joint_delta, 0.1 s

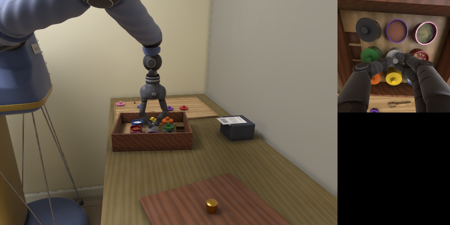R joints 113 53 -123 123 -70 3 -8, 620 -317 74, 0 0 -100, -97 25 0, 3, tips 0 -13 175, 15 13 177, -15 12 177. Torso joints 670. Base. Camera 385 -1275 475, 29 90 -34, 95 -30 1

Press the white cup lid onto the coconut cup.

R497499499499502497500497t500501500i500499500m500500499 B500500500
